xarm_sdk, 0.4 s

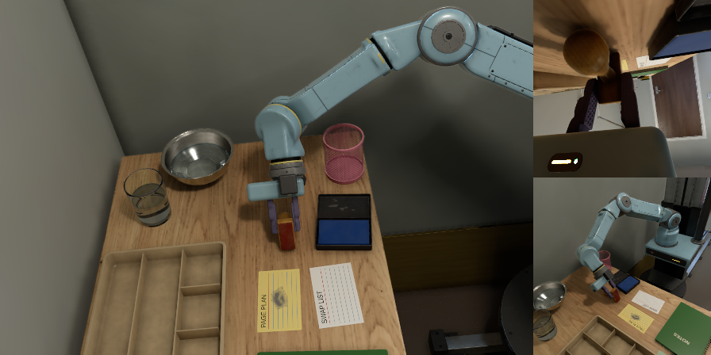R 707 39 805, 0 71 -70, -100 0 0, 29. Camera 685 770 1659, 5 -71 -70, -99 4 -12
arm.set_servo_cartesian([706.9, 38.7, 804.8, -179.8, 45.2, -89.8])
arm.set_gripper_position(343)

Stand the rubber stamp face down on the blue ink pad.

arm.set_servo_cartesian([702.5, 37.9, 833.7, -162.9, 39.0, -75.3])
arm.set_gripper_position(2)
